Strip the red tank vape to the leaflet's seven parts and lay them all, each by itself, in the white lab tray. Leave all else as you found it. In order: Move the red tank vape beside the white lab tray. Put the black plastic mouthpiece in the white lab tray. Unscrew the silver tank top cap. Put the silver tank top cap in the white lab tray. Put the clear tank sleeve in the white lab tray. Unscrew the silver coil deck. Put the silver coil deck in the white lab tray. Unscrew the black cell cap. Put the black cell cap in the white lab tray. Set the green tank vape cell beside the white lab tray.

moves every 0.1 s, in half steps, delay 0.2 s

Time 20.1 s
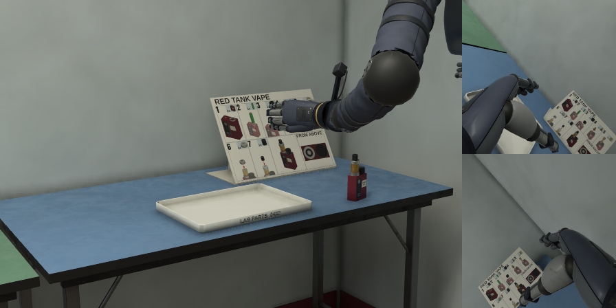C512 R662543722409514539537487592096t515488623i521606624m504606625r487607622l472604602e735551613 L536559654506517598600504494096t515512623i521394624m504394625r487393622l472396602e563529531

hold
B500500502
B500500507
B500500515
B500500524
L499500498 B500500532
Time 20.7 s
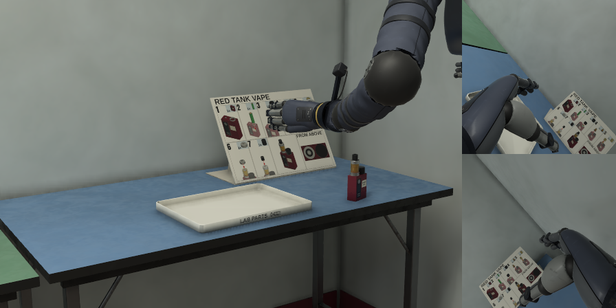C512 R659543723408514537535487593096t515488623i521606624m504606625r487607622l472604602e735551614 L535559651504517599600504496096t515512623i521394624m504394625r487393622l472396602e565529529

R497500499 B500500539
B500500545
B500500551
L499500498 B500500557
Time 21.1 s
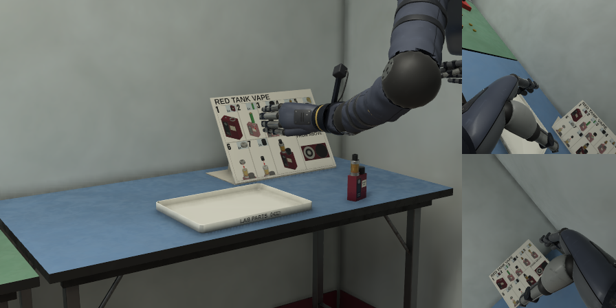C512 R647543723405514528526487596096t515488623i521606624m504606625r487607622l472604602e733551621 L530559640495517598600504505096t515512623i521394624m504394625r487393622l472396602e570529523

B500500563
B500500568
B500500573
B500500577
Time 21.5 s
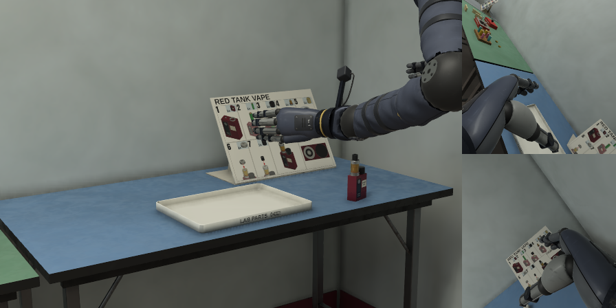C512 R625543720402514511509487599096t515488623i521606624m504606625r487607622l472604602e727551634 L524559618478517596597504522096t515512623i521394624m504394625r487393622l472396602e583529510

R497500499 B500500580
B500500582
B500500584
B500500585
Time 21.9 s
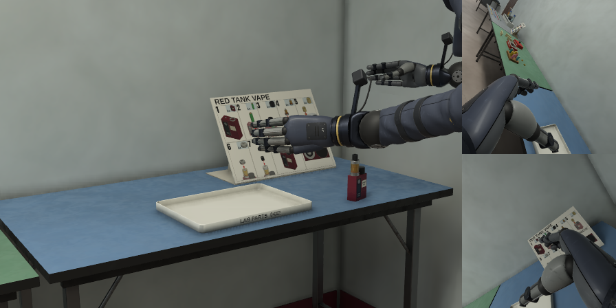C512 R596543711402514488487487598096t515488623i521606624m504606625r487607622l472604602e716551650 L522559589456517588590504544096t515512623i521394624m504394625r487393622l472396602e603529497

L502500499 B500500586
B500500586
B500500585
B500500583
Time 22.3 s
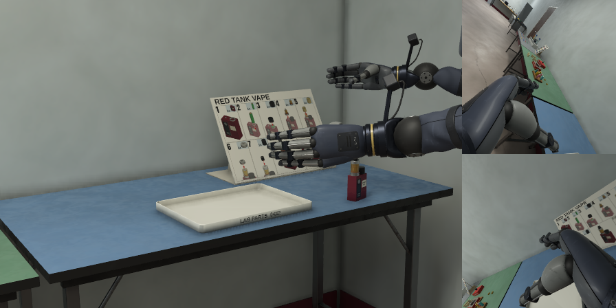C512 R569543693408514464462487592096t515488623i521606624m504606625r487607622l472604602e700551664 L527559557436517575576504565096t515512623i521394624m504394625r487393622l472396602e629529488

B500500580
B500500577
B500500573
R501500502 B500500569
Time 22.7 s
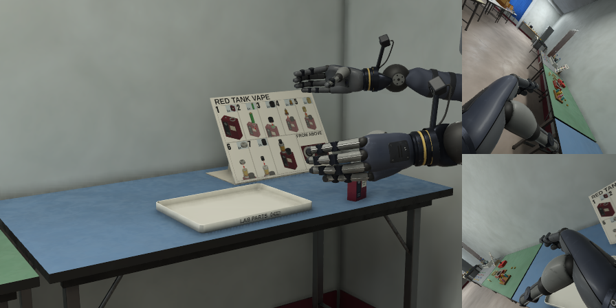C512 R545543668421514441439487578096t515488623i521606624m504606625r487607622l472604602e677551676 L542559525418517555556504583096t515512623i521394624m504394625r487393622l472396602e662529486

B500500564
B500500559
L498500501 B500500552
R501500502 B500500546
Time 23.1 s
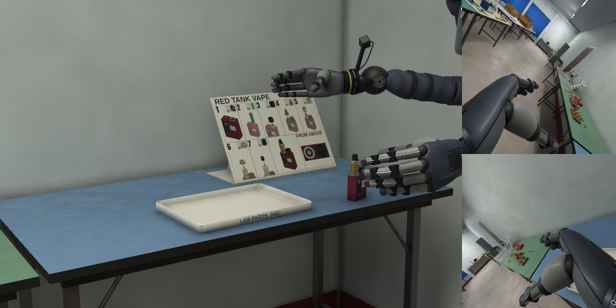C512 R533543646433514427425487565096t515488623i521606624m504606625r487607622l472604602e661551679 L557559505409517538539504592096t515512623i521394624m504394625r487393622l472396602e682529490

B500500539
B500500532
L498498501 B500500524
B500500516
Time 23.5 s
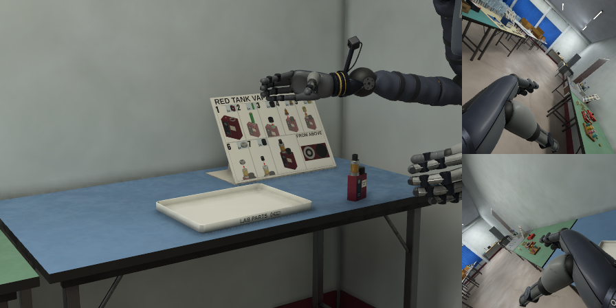C512 R528543633442514420419487557096t515488623i521606624m504606625r487607622l472604602e652551680 L567560495405517528529504596096t515512623i521394624m504394625r487393622l472396602e692529494

R501500502 B500500509
L499500503 B503500503
B513500500
R498500501 B527500499
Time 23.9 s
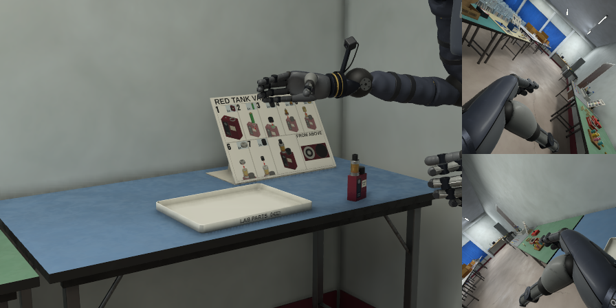C512 R526543628445514417416487553096t515488623i521606624m504606625r487607622l472604602e647551680 L571559492404517524524504597096t515512623i521394624m504394625r487393622l472396602e697529496

B540500499
B550500500
B558500500
B562500500
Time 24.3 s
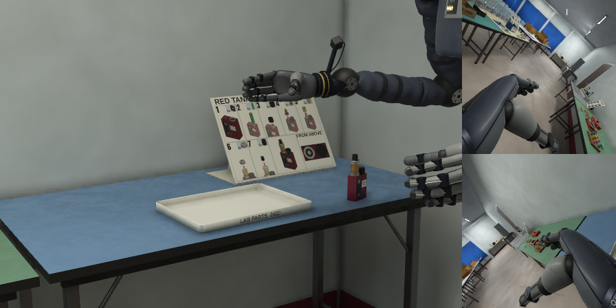C512 R512543626445514417416487553096t515488623i521606624m504606625r487607622l472604602e633551677 L556559490404517524524504597096t515512623i521394624m504394625r487393622l472396602e682529494

B562500500
B559500500
B553500500
B543500500
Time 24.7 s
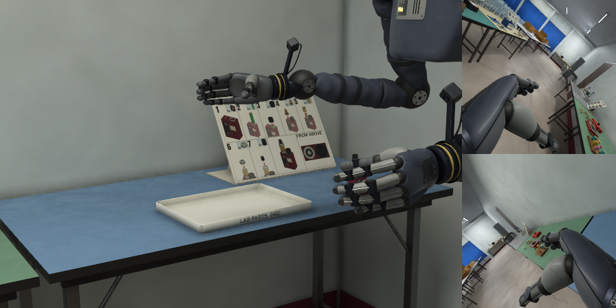C512 R485543621445514417416487553096t515488623i521606624m504606625r487607622l472604602e607551673 L530559485404517524525504597096t515512623i521394624m504394625r487393622l472396602e656529489

B530500500
B515500500
L510496501 B504500497
B500500491
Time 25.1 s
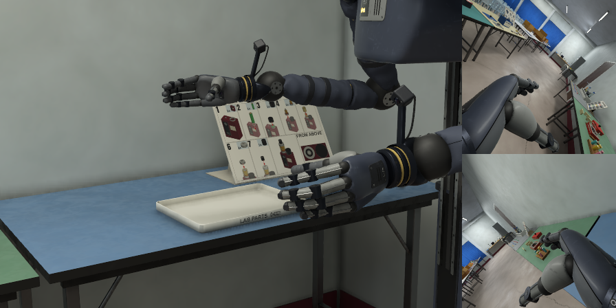C512 R471544618446514417416487553096t515488623i521606624m504606625r487607622l472604602e593551671 L516560482404517524525504597096t515512623i521394624m504394625r487393622l472396602e643529487

B499500482
B499500472
R494502501 L493502500 B500500463
L497500502 B501500454
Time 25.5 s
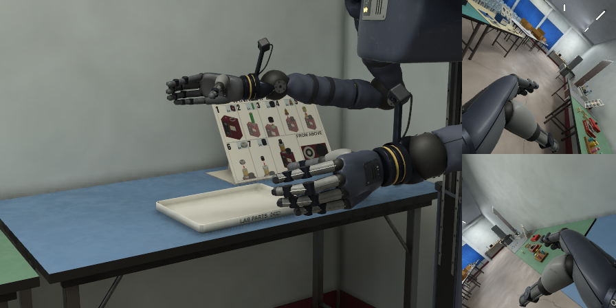C512 R474543623443514419418487556096t515488623i521606624m504606625r487607622l472604602e596551671 L514559485405517527528504596096t515512623i521394624m504394625r487393622l472396602e640529486

B500500447
R504500502 B499500440
L501500502 B500500434
B500500428
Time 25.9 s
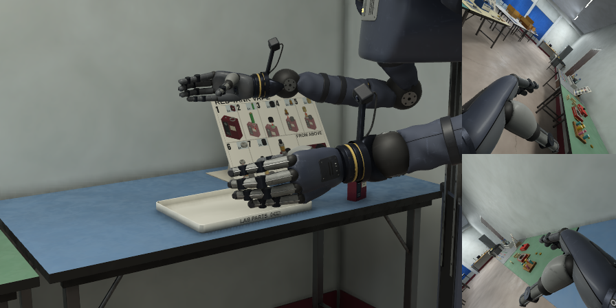C512 R482543643430514430428487569096t515488623i521606624m504606625r487607622l472604602e611551670 L498559500411517542543504590096t515512623i521394624m504394625r487393622l472396602e622529479

B500500424
L498500501 B500500421
B500500418
B500500417
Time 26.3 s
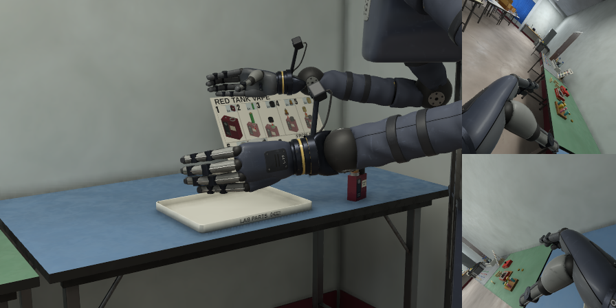C512 R495543664418514444443487581096t515488623i521606624m504606625r487607622l472604602e625551666 L484560521421517558560504580096t515512623i521394624m504394625r487393622l472396602e605529477

B500500416
B500500417
B500500418
B500500422
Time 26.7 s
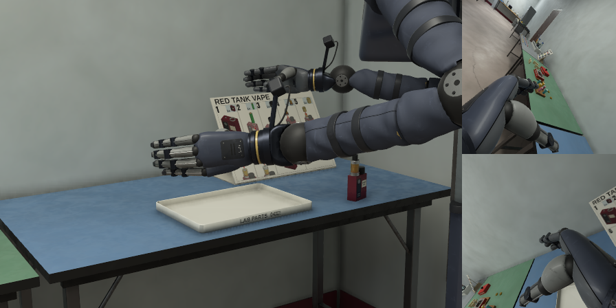C512 R521543688406514469467487594096t515488623i521606624m504606625r487607622l472604602e648551654 L471559554440517578579504561096t515512623i521394624m504394625r487393622l472396602e572529479

B500500425
B500500430
B500500436
B500500443
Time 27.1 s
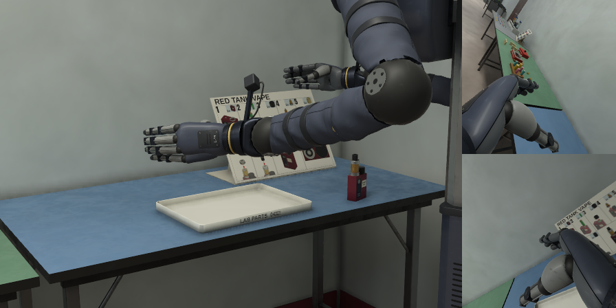C512 R546543703401514491489487599096t515488623i521606624m504606625r487607622l472604602e662551641 L467559583458517589591504542096t515512623i521394624m504394625r487393622l472396602e549529487

L499500498 B500500450
B500500458
B500500467
R497500499 B500500476
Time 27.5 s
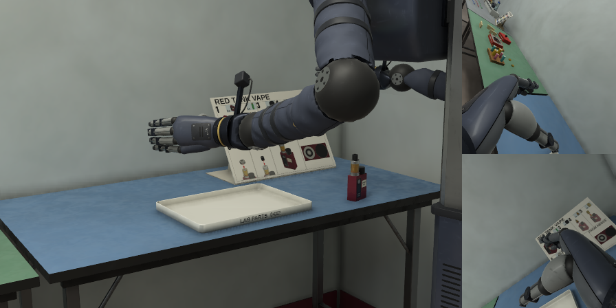C512 R564543709401514506504487599096t515488623i521606624m504606625r487607622l472604602e670551630 L469559603472517595596504527096t515512623i521394624m504394625r487393622l472396602e535529496

L499500498 B500500484
L500500496
hold
hold
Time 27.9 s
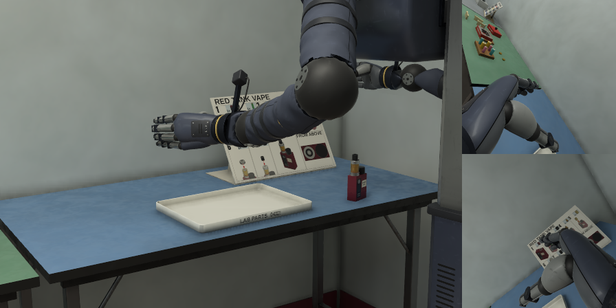C512 R571543711402514511509487599096t515488623i521606624m504606625r487607622l472604602e672551626 L470559609477517596597504522096t515512623i521394624m504394625r487393622l472396602e531529499

hold
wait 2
L500500500i499500500m500507500r500502500
Li497500500m500533494r500520501l501508504
Li495500500m501556473r501552487l503537506
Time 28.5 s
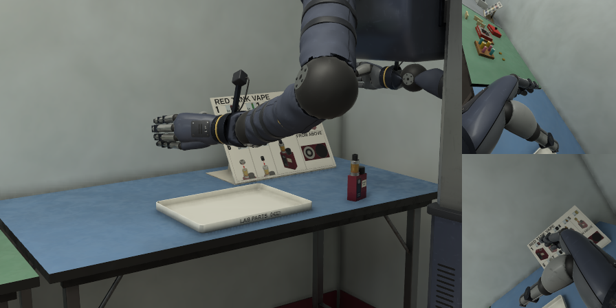C512 R570543710402514511509487599096t515488623i521606624m504606625r487607622l472604602e672551626 L470559608477517596597504522096t515512623i521394624m504394625r487393622l472396602e531529498

Li495500500m502552457r502563458l507561486
Lm502529460r502543447l506555457
Lm501509477r502516459l505528453
Lm501503491r501502485l501504471
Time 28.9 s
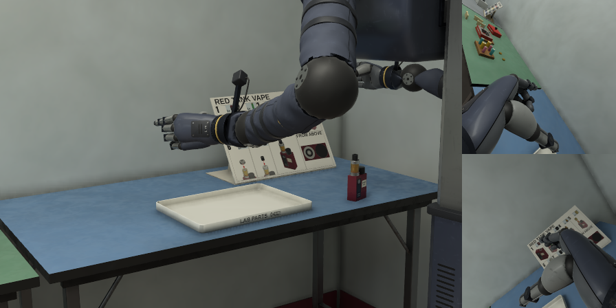C512 R570543710402514511509487599096t515488623i521606624m504606625r487607622l472604602e672551626 L470559608477517596597504522072t515512623i516395624m506455586r489459585l478457590e531529498

Lm500500494r500500498l500499491
Lr500500498l500499497
Rr500499500 Lr500500498
Ri501500500m501500500r500482501l500495503 Lr500500498l500500499
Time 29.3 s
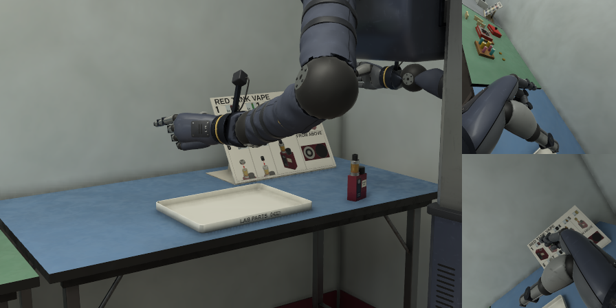C512 R570543710402514511509487599096t515488623i521606624m504606625r487607622l472604602e672551626 L470559608477517596597504522072t515512623i515395624m506457576r490460569l479461561e531529498

Ri502500500r501452490l503467506 Lr500500498
Rm502500500r502437461l507440489
Ri502500500r502455449l507442460
Rr502481459l502469454
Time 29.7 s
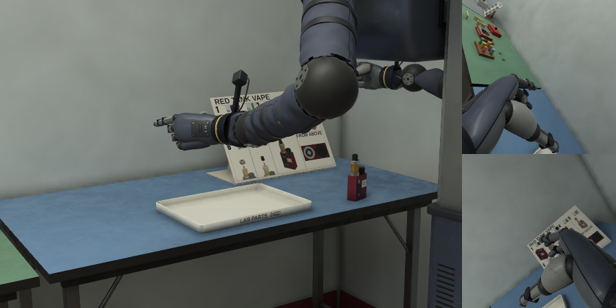C512 R570543710402514511509487599096t515488623i523605624m505606625r488559611l476570608e672551626 L470559608477517596597504522072t515512623i515395624m506456574r490460566l479461560e531529498

Rr501497482l501494468
Rr500499496l501501491
Rt500501500i500499500m500499500r500500495l501500496 Lt500499500i500502501
R501500502500496500500t500509501i500488501m500491500 L502498503501504502500t500491502i500515502
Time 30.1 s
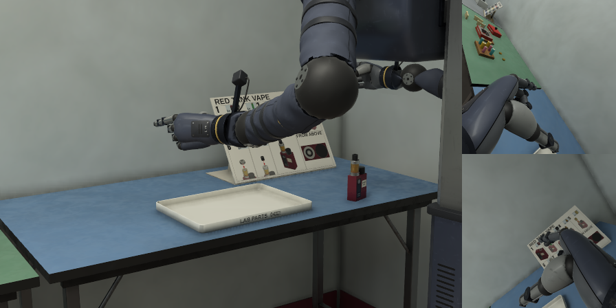C512 R570543710402514511509487599096t515488623i524605624m506606625r490539570l478539562e672551626 L470559608477517596597504522072t515512623i515395624m506456574r490460566l479461560e531529498

R505500504502490499500t500511501i500485501m500488500 L504494511502508503500t500489501i500517501
R509500508502480496500t500515501i500487500m500488500 L509488523503516505500t500485501
R513502514504470495500t500513500i500489500m500488500 L513482534505526509500t500488500i500510500
R517502518505466493500t500513500i500488500m500488500 L515478542506532510500t500489500i500513500
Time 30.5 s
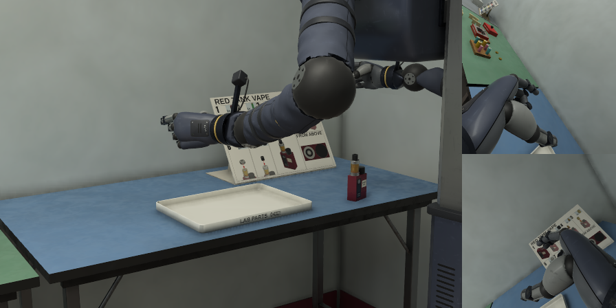C512 R571543711401515504501486599079t515499624i524591625m506595625r490540566l479539560e679547634 L471558611483515597598506516052t515501625i515411625m506456574r490460566l479461560e529529499

R517500518507464492500t500507500i500494500m500488500 L515476547507534512500t500488500i500513500
R515498517506462490500t500506500i500495500m500495500 L515476547505534513500t500489500i500512500
R512498516506464487500t500504500m500495500 L514476545504534514500t500490500i500510500
R514498515510466485500t501513499i499493500m500495499r500501499l500500499 L516474548500534516500t500491500i500504500
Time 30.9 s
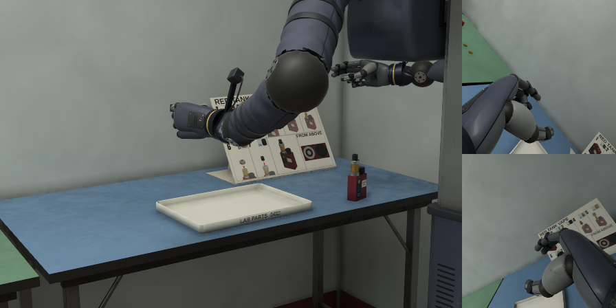C512 R575543713405521478475483595056t515511624i524581625m506582625r490540566l479539560e694522664 L475553620506510599599514493031t515487625i515425625m506456574r490460566l479461560e516526500

R515498514512466484500t500502500i500499500m500498500r500501500l500501500 L517472550498532517500t500491500i500504500
R516496516511466482500t501514498i499493499m500493498r500500499l500500499 L518470552496532516500t500496499i500507499r500499500
R519496517510468481500t499495500i500503500m500501500r500500501l500500501 L522470554494532517500t502481495i503524493m500500498r500499498l500500498
R519496517510470478500 L523468556492530518500t500495499i500505499m500501500r500499500l501500500
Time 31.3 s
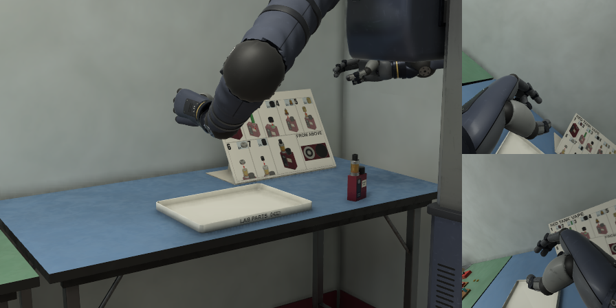C512 R578543715416533458450480584043t516519624i523577625m506578625r490541566l479539559e693499683 L480547631528513595592525470017t515477624i515432625m506456574r490460566l479461560e500521506

R517498513512470477500 L522466557490528519500t501481495i502514495m500500498r500500498l500500498
R515498514512472477500 L522464557487528521500t499507503i498486504m500500501r500500501l500500501
R515498514513472474500 L524464558485526522500t499508502m500500501
R516498516512474472500 L526462561484524523500
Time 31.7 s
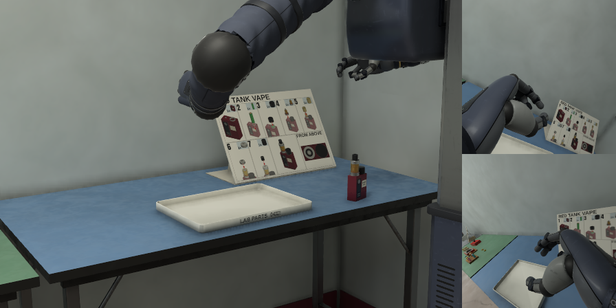C512 R582544718433550444430484570050t515514624i523579625m506579625r490540566l478539560e691493688 L486541643545524586579535449000t516463621i517446622m506456573r490460565l479461558e489519514

R519498517512478470500 L527462563482520524500
R527498519511484468500 L529460566479518524500
R537498525510490466500 L532458567476516523500
R547502528505502476500 L533456569475512524500
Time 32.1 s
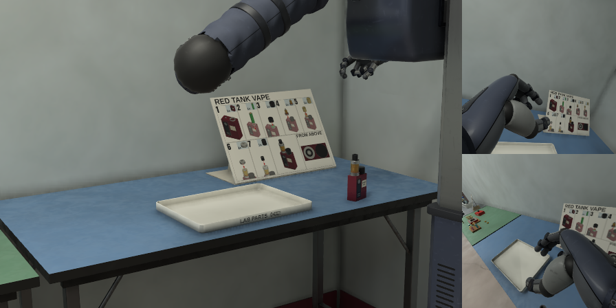C512 R587544722456567440417496556050t515514624i523580625m506579625r490540566l478539560e688491690 L492534656552543574563539433015t515474624i515433626m506457574r490460566l478461560e484524524

R553504532500518493500 L531458570472508523500
R546504524499522505500 L534458570471504522500
R531502514498518508500 L535458568471502522500
R516500507500510507500 L528466556475500517500
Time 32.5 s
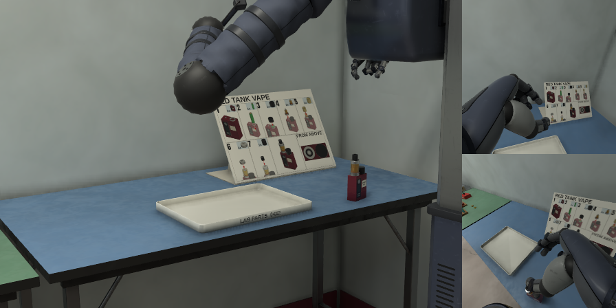C512 R598545727457571445422502563050t515514624i523580625m506579625r490540566l478539560e692485688 L499526670547565560551534421015t515475624i515433626m506457574r490460566l478461560e481534548

R504500502 L516476539484498512500
L509488520492500507500
L503496505497500502500
hold
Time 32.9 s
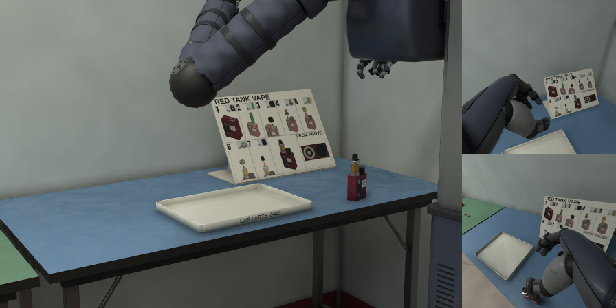C512 R599545729452570446425500566050t515514624i523580625m506579625r490540566l478539560e693483687 L503521679541576551549529417015t515475624i515433626m506457574r490460566l478461560e478533566

hold
L501498502
R501504502 L501502502
R501510502e500508500 L500510500e499508498
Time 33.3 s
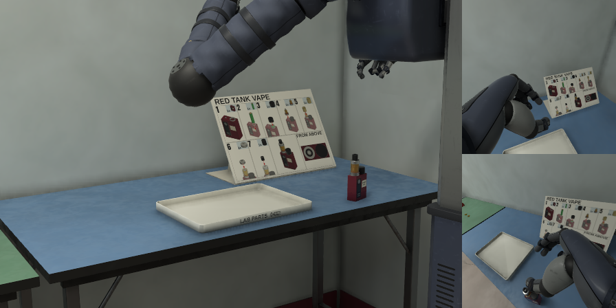C512 R599545728452570447425500566050t515514624i523580625m506579625r490540566l478539560e693483687 L503521679541576550549528417015t515475624i515433626m506457574r490460566l478461560e478532567

R500518500e500520500 L499520498e499518498
R499526498e502530499 L499528498e498530501
R499538498e502538499 L500536500e498538501
R498544501e500544500 L500544500e500544500
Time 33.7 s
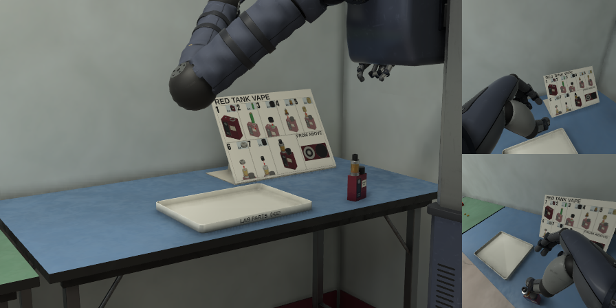C512 R599547729452570447425500566050t515514624i523580625m506579625r490540566l478539560e693485687 L503524679541576550549528417015t515475624i515433626m506457574r490460566l478461560e478534566

R498552501e498548501 L500552500e502546496
R500554500e498548501 L500554500e504546495
R502548499e500544500 L500548500e502544496
R500542500e500540500 L500542500e502542499
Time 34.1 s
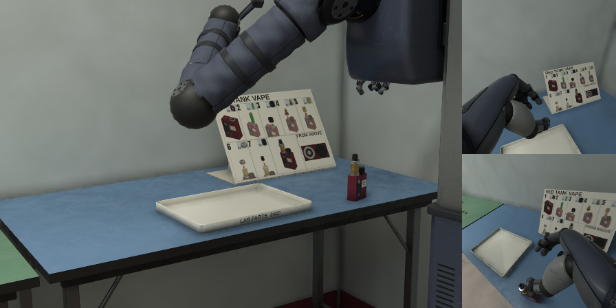C512 R599559729452570446425500566050t515514624i523580625m506579625r490540566l478539560e692497687 L503535679541576550549528417015t515475624i515433626m506457574r490460566l478461560e478546566

R500538500e500538500 L499538498e500540500
R500534500e502538499 L499536498e498540501
R502540499e502540499 L500540500e498542501
R500544500e500544500 L500544500e500542500
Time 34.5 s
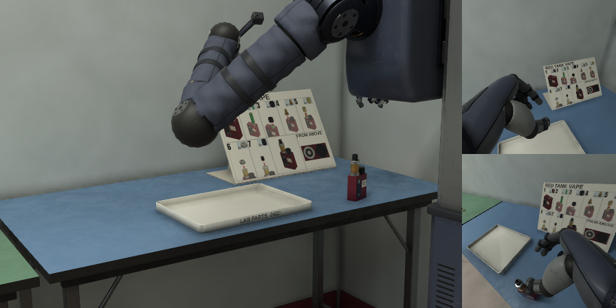C512 R599567729452570447425500566050t515514624i523580625m506579625r490540566l478539560e692504687 L503543679541576550549528417015t515475624i515433626m506457574r490460566l478461560e478552566

R498542501e500542500 L500542500e500542500
R499544498e500542500 L500542500e500542500
R500538500e502540499 L500540500e500542500
R502542499e502542499 L502542499e500542500
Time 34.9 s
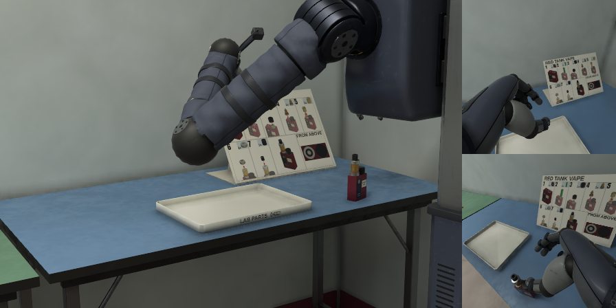C512 R599577729452570447425499566050t515514624i523580625m506579625r490540566l478539560e692515687 L503553679541576550549528417015t515475624i515433626m506457574r490460566l478461560e478564566

R500540500e502542499 L502540499e500542500
R500540500e500542500 L500542500e500542500
R499542498e500540500 L500542500e500542500
R500542500e500542500 L500542500e500542500
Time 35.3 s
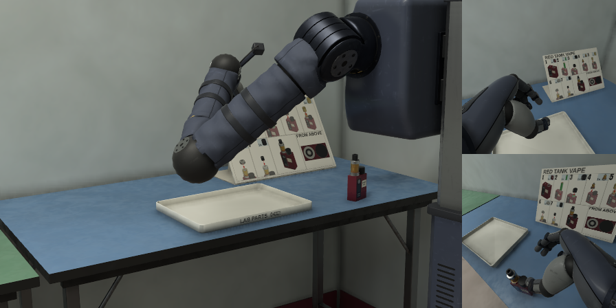C512 R599585729452570446425500566050t515514624i523580625m506579625r490540566l478539560e692522687 L503561679541576550549528417015t515475624i515433626m506457574r490460566l478461560e478570566

R500540500e502540499 L499540498e500540500
R502542499e500540500 L500540500e500540500
R500540500e500540500 L500540500e500540500
R500538500e500540500 L500538500e498540501
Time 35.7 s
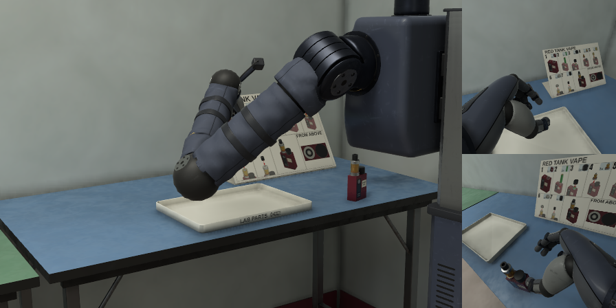C512 R599594728452570446425500566050t515514624i523580625m506579625r490540566l478539560e692530687 L503570679541576550549528417015t515475624i515433626m506457574r490460566l478461560e478579566

R500540500e500542500 L500540500e500542500
R500540500e502540499 L500540500e500540500
R499534498e502538499 L500534500e498538501
R498522501e503532498 L500524500e496532505
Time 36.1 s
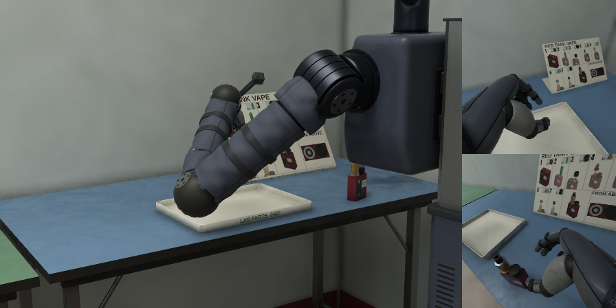C512 R599604728452570446425500566050t515514624i523580625m506579625r490540566l478539560e692541687 L503579679541576550549528417015t515475624i515433626m506457574r490460566l478461560e478590566

R500516500e502520499 L499514498e496522505
hold
hold
hold
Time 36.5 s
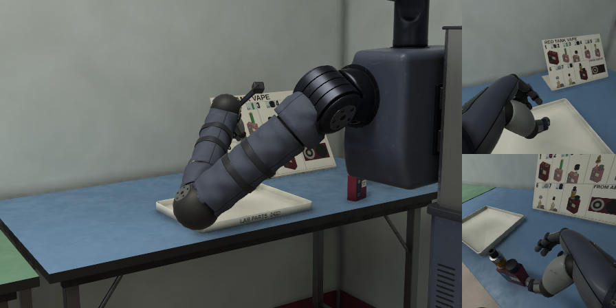C512 R599607729452570447425499566050t515514624i523580625m506579625r490540566l478539560e693546687 L503583679541576550549528417015t515475624i515433626m506457574r490460566l478461560e477595567

hold
hold
R498506497497502502500t500504500i500496500m500496500 L501500502496498498500
R498512492492502507500t501513499i500494499m500495499r500500499l500500499 L503496501493496495500
R496524489486502513500t500504500i500497500m500498500 L508492502487492489500
